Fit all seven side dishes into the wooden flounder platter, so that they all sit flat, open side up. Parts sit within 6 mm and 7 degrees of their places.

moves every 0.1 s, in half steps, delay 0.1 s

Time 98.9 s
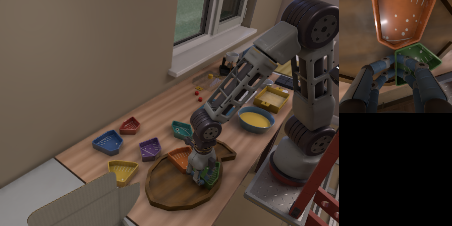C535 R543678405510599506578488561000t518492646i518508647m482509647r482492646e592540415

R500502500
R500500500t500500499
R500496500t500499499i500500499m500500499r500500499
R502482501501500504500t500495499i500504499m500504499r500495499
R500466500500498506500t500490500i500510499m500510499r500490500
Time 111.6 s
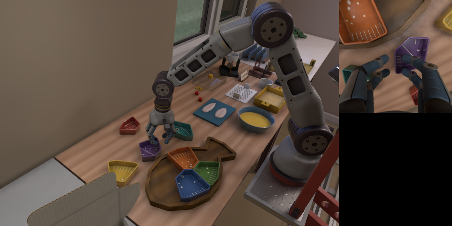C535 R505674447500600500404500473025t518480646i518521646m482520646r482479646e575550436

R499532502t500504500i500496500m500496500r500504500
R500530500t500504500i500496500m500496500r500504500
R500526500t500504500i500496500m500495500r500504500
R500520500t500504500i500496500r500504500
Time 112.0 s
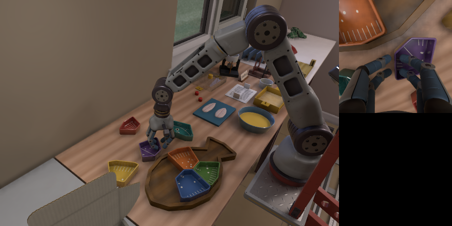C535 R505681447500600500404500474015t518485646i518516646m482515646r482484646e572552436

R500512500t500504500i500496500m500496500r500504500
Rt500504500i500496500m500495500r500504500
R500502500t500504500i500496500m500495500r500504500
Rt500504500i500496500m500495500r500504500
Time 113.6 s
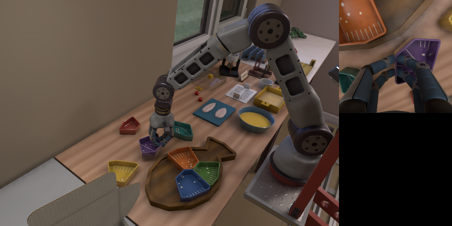C535 R505672447499600500404499473000t518494645i518507645m482506646r482493645e577548436

R532440498499472502500
R551464497499454502500
R570484497499438502500
R583496497500428500500
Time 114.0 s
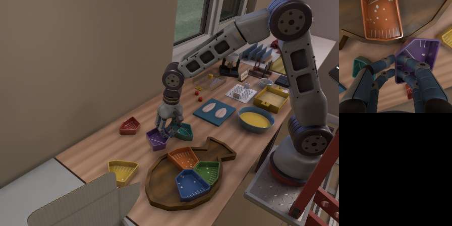C535 R515664447498600499417497444000t518494645i518507645m482506646r482493645e589541434

R587502498498424499500
R585504495498424499500
R585506495497424501500
R583508497497426501500
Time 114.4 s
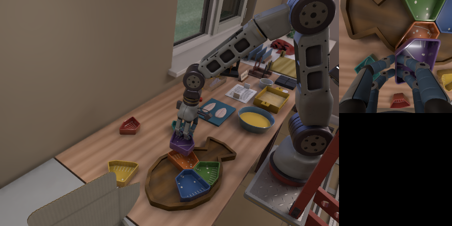C535 R534665446498600497460496409000t518494645i518507645m482506646r482493645e602536434

R578508497500430500500
R562506496501442498500
R543504497501462498500
R521502498500480500500
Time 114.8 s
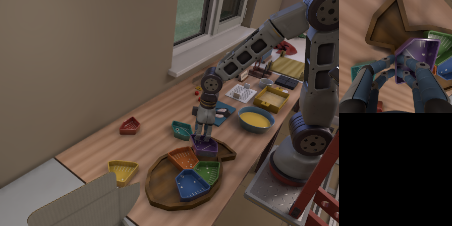C535 R548666445500600496500496400000t518494645i518507645m482506646r482493645e610534432

R509500499500492500500
hold
R500500500499500497500
hold
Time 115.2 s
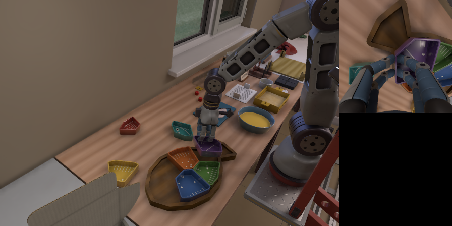C535 R549666445500600496504496400000t518494645i518507645m482506646r482493645e610533432

hold
R500498500
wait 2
R498506499497498501500
R499514497497494501500
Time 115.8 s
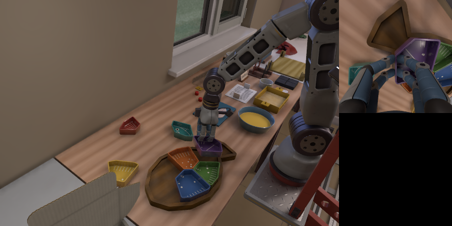C535 R549667445500600495504495400000t518494645i518507645m482506646r482493645e610534433

R499520497497496501500
R501524498
R499528497
R496528492
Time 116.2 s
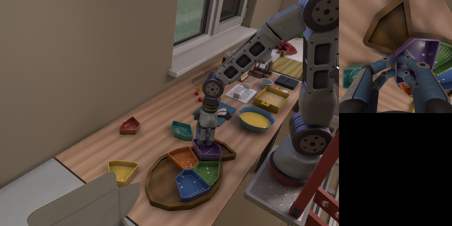C535 R548672445500600495506495400000t518494645i518507645m482506646r482493645e605535434

R495526494
R499522497
R500516500
R500510500
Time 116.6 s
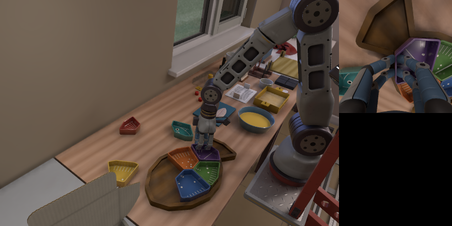C535 R548677444500600495506495400000t518494645i518507645m482506646r482493645e600537435

R500508500
R500506500
Rr500541468
R500500500
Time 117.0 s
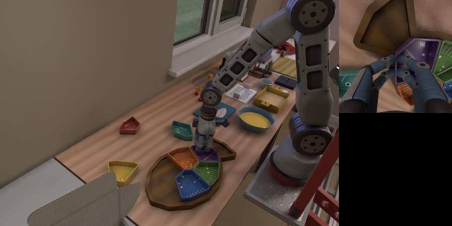C535 R548678444500600495506495400000t518494645i518507645m482506646r482493645e599537435

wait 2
R500502500t500516492i500476487m500476486r500524487
Rt500499500i500499500m500499500r500501500
R500500500i500501500m500501500r500499500
R500500500
R500498500t500500499i500500499
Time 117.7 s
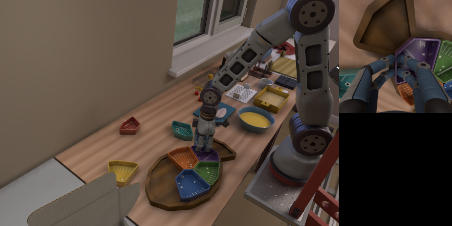C535 R548678444500600494506494400001t518492646i518509646m482508647r482491646e599537435

R500494500t500500499m500500499r500500499
R500482500502500501500t500496500i500504500m500504500r500496500
R499468502t500489501i500509500m500511500r500490500
R498454506503500499500t500487501i500512500m500514500r500487500
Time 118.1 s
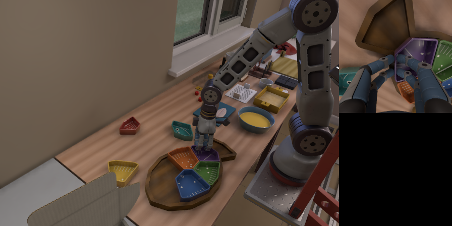C535 R548675444499600495506495400010t518487646i518513646m482512646r482487646e603536434

R496450513503504499500t500492501i500509501m500510500r500491501
R488466532502508501500
R479490552502514501500t500499500m500501500
R471506577503520499500
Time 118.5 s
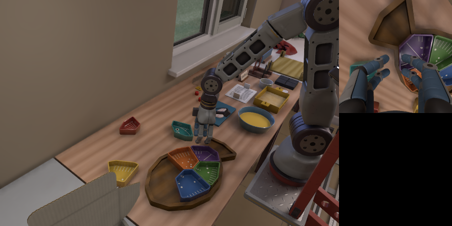C535 R545668451499600497500497400027t518479646i518522647m482522646r482478647e606535435

R467510592503522499500
R462514601503524499500
R462516599504526501500
R464516594504524501500
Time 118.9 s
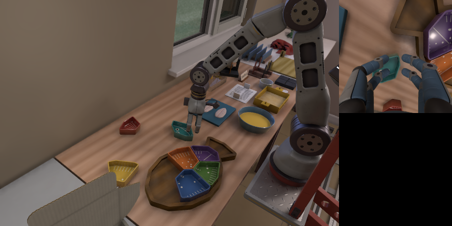C535 R537671471500600498483498402027t518478646i518522647m482522646r482478647e597539445

R470512581504520499500
R477510560503514499500
R487506536502510501500
R493502517
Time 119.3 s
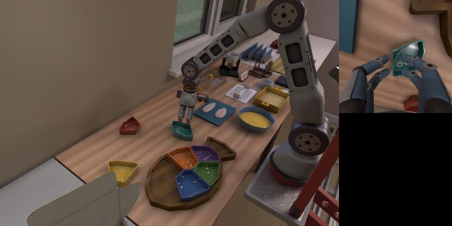C535 R532673485500600499471499404027t518478646i518522647m482522646r482478647e591544452

hold
hold
hold
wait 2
R500508500t500501500i500498500m500499500r500502500
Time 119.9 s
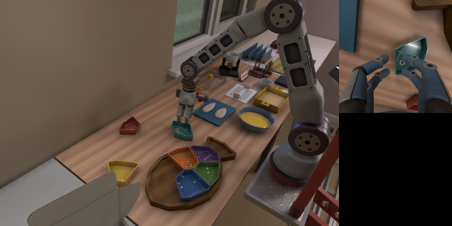C535 R532673485500600500471500404027t518478646i518522647m482522646r482478647e591544452

R500516500t500504500i500495500m500496500r500506500
R500526500i500495500
R501532498t500504501i500495500m500496501r500506500
R501532498t500504501i500495500m500496501r500506500
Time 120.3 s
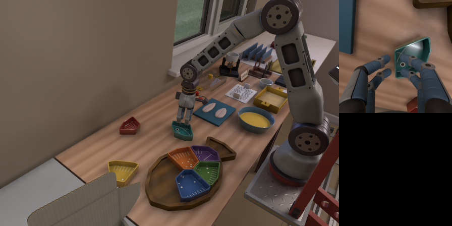C535 R532678485500600500471500404018t518482646i518517647m482518647r482484647e588546453

R500526500t500505500i500495500m500495500r500506500
R500518500t500506500i500495500m500494500r500506500
R500512500500502500500t500506500i500494500m500494500r500506500
Rt500505500i500494500m500494500r500506500
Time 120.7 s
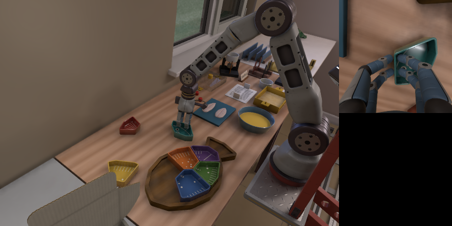C535 R532682485500600500470500405006t518489647i518511647m482512647r482490647e586547455

Rt500506500i500494500m500494500r500501500
Rt500505499i500499499m500494499r500500499
Rt500512494i500482491m500482491r500519490
Rt500524485i500466477m500466477r500536476
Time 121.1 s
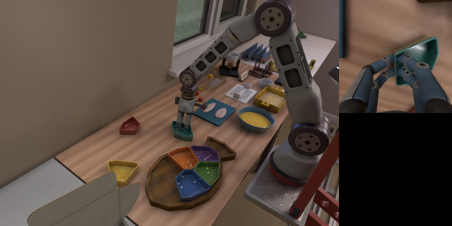C535 R532682485500600500470500405001t518492647i518509647m482509648r482491647e586547455

Rt500532477i500455464m500457464r500546463
Ri500456465m500458466r500544465
Rt500529479
R500498500
R500484500
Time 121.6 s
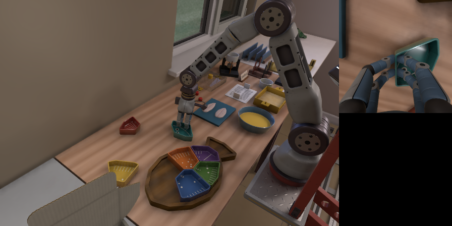C535 R532682485500600500470500405000t518494646i518508646m482507646r482494646e586547455

R500466500498500499500
R500442500
R499424496
R495428477497498501500
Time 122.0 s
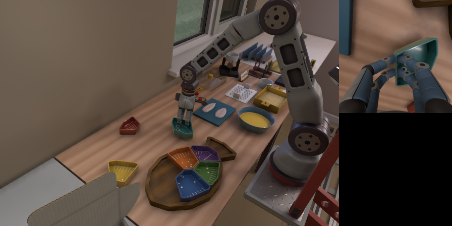C535 R532673485500600499470499405000t518495645i518508646m482507646r482494646e592543451

R489446457
R482470431498496499500
R475488412498496499500
R472498403497496501500
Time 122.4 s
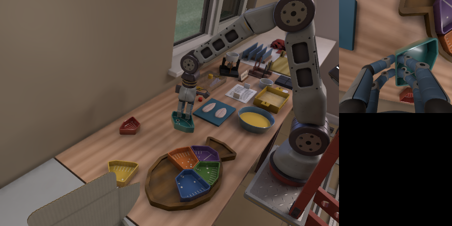C535 R529664474500600498472498404000t518495645i518508646m482508646r482494646e595540444

R473498399497496501500
R472500397497494501500
R472500397
R474500397497496501500
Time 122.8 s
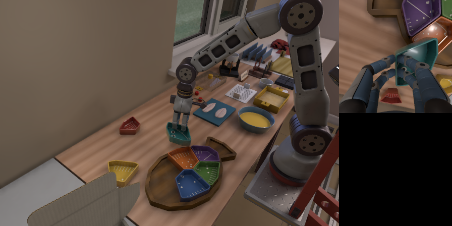C535 R523663452499600498475497403000t518495645i518508646m482508646r482494646e594539435

R474500397497496501500
R472502397497494501500
R472502397498494499500
R472504397498496499500
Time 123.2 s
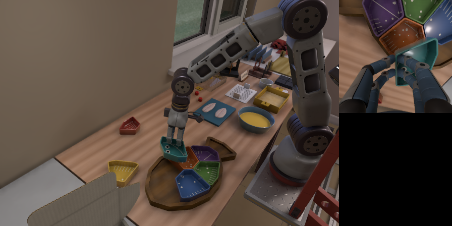C535 R517664430499600497479497402000t518495645i518508646m482508646r482494646e590541427

R473506399497496501500
R475508406497496501500
R478506417498496499500
R483504440
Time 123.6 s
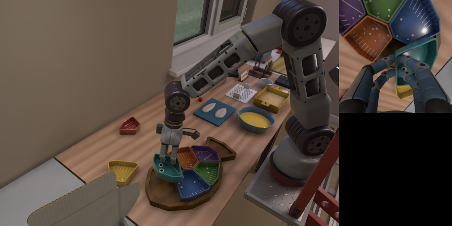C535 R512665408499600497482497402000t518495645i518508646m482508646r482494646e585543419

R491502463499498502500
R497500484
R499500496t500528480i500456464m500457465r500542466
R500500500498500499500
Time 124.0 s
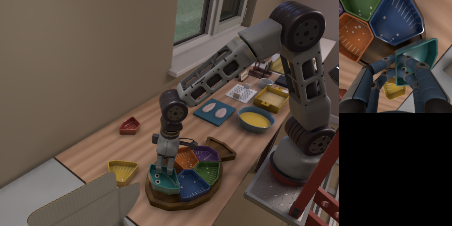C535 R510666401499600497483497402000t518495645i518508646m482507646r482494646e584544417

hold
hold
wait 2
R502508501497498501500
R501516503495498503500
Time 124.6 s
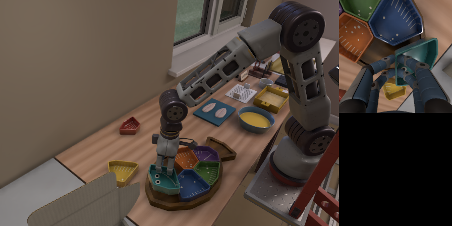C535 R510666401499600496483496402000t518494645i518507646m482507646r482494646e584544417

R499522502
R500526500
R505528497
R509528499
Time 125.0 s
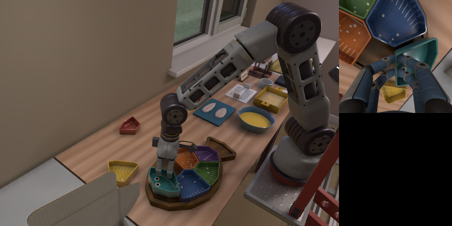C535 R510671402498600494484494402000t518494645i518507646m482507646r482494646e581546417

R506526500
R502522501
R500514500
R501512498
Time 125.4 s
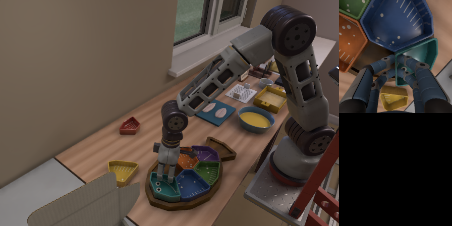C535 R512677402498600494484494402000t518494645i518507646m482507646r482494646e579547416

R501508498
R500506500
hold
hold
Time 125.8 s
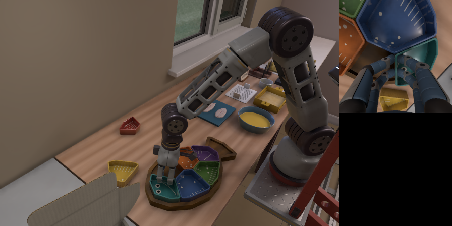C535 R512679401498600494484494402000t518494645i518507646m482507646r482494646e578548416

hold
R500502500t500515492i500474486m500475486r500524487
Rt500499500i500499500m500499500r500501500
Ri500501500m500501500r500499500
R500500500
R500498500t500500499i500500499m500500499
R500494500i500500499m500500499r500500499
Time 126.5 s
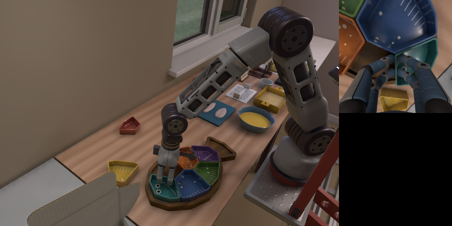C535 R512678401498600494484494402002t518492646i518510647m482510647r482492646e578548416

R500482500t500496499i500504499m500504499r500496499
R500468500503500499500t500490501i500509500m500509500r500489500
R496454501t500487501i500512500m500512500r500486500
R488450505503498499500t500491501i500508501m500508500r500490501
